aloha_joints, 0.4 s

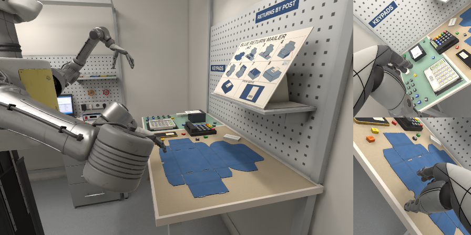R joints 63 43 -88 139 23 -84 90, 464 -16 60, 0 0 -100, 91 41 0, 73, tips 19 51 135, 27 140 120, 6 141 129, -13 131 125. L joints -27 87 74 120 100 -98 23, 369 565 426, 0 0 -100, -100 0 0, 104, tips 9 10 133, 25 -112 135, 7 -113 135, -11 -113 131. Torso joints 730. Base. Camera 453 -728 425, 20 94 -28, 98 -21 -2
[-0.465, 1.515, 1.297, 2.096, 1.748, -1.715, 0.408, 1.00, 0.009, 0.010, 0.133, 0.025, -0.112, 0.135, 0.007, -0.113, 0.135, -0.011, -0.113, 0.131, 1.104, 0.749, -1.534, 2.431, 0.409, -1.467, 1.568, 0.70, 0.019, 0.051, 0.135, 0.027, 0.140, 0.120, 0.006, 0.141, 0.129, -0.013, 0.131, 0.125, 0.730, 0.000, 0.000, 0.000]

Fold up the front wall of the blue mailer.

[-0.465, 1.515, 1.297, 2.096, 1.748, -1.715, 0.408, 1.00, 0.009, 0.010, 0.133, 0.025, -0.112, 0.135, 0.007, -0.113, 0.135, -0.011, -0.113, 0.131, 1.104, 0.749, -1.534, 2.431, 0.409, -1.467, 1.568, 0.38, 0.029, 0.102, 0.104, 0.029, 0.152, 0.108, 0.005, 0.161, 0.115, -0.019, 0.153, 0.109, 0.730, 0.000, 0.000, 0.000]
